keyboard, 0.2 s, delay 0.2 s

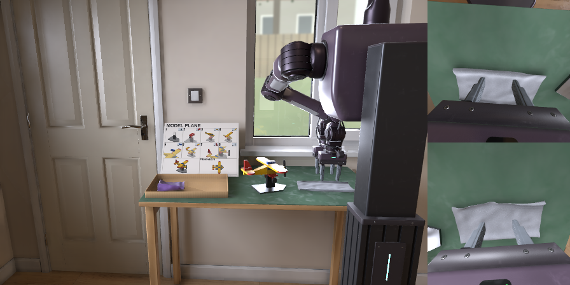R 525 446 1353, -2 99 -10, 99 1 -11, 56. L 515 445 1265, 0 99 11, -99 -1 11, 56. Base. Camera 514, 0 21 98, 100 1 0

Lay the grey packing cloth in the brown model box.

R> f4 L> a1 f5 w1
